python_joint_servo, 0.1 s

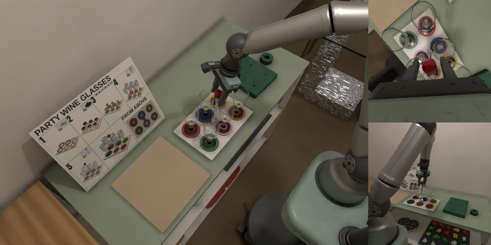R joints 47 33 61 109 -26 49 -37, 533 34 191, 10 17 -98, 87 -49 1, 48. Torso joints 510. Camera 232 568 976, 35 -40 -85, -76 -65 -1
arm.servo_j([0.818, 0.571, 1.058, 1.895, -0.450, 0.858, -0.647])
arm.gripper.move(0.048)
torso.move(0.510)

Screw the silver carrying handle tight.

arm.servo_j([0.763, 0.635, 1.088, 1.827, -0.576, 1.028, -0.916])
